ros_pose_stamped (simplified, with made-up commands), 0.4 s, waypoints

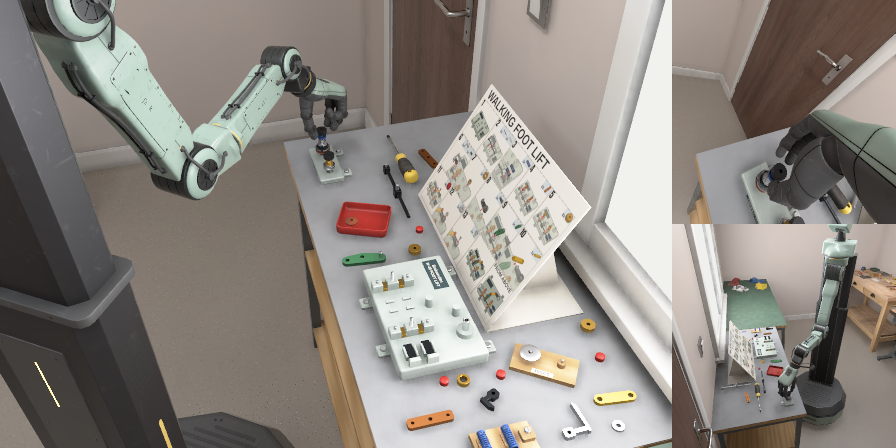R 694 -80 89, 3 0 -100, 93 -37 3, 37, tips 20 25 149, 31 81 150, 8 80 150, -13 49 80. Base. Camera -578 -664 965, 70 31 -65, 37 -93 -5
pose: {position: {x: 0.6941, y: -0.0799, z: 0.0894}, orientation: {x: 0.827, y: 0.562, z: 0.012, w: 0.008}}
gripper: {position: 0.0366}
thumb: {thumb_x: 0.0195, thumb_y: 0.0249, thumb_z: 0.1485}
index: {index_x: 0.0306, index_y: 0.0813, index_z: 0.1498}
middle: {middle_x: 0.0081, middle_y: 0.0799, middle_z: 0.1498}
ring: {ring_x: -0.0133, ring_y: 0.0485, ring_z: 0.0800}
base: {forward: 0.0000, left: 0.0000, turn_left: 0.000}

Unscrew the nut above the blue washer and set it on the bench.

pose: {position: {x: 0.6896, y: -0.0780, z: 0.0892}, orientation: {x: 0.945, y: 0.327, z: 0.005, w: 0.012}}
gripper: {position: 0.0293}
thumb: {thumb_x: 0.0196, thumb_y: 0.0311, thumb_z: 0.1481}
index: {index_x: 0.0306, index_y: 0.0782, index_z: 0.1493}
middle: {middle_x: 0.0081, middle_y: 0.0791, middle_z: 0.1497}
ring: {ring_x: -0.0133, ring_y: 0.0477, ring_z: 0.0798}
base: {forward: -0.0001, left: 0.0000, turn_left: 0.000}
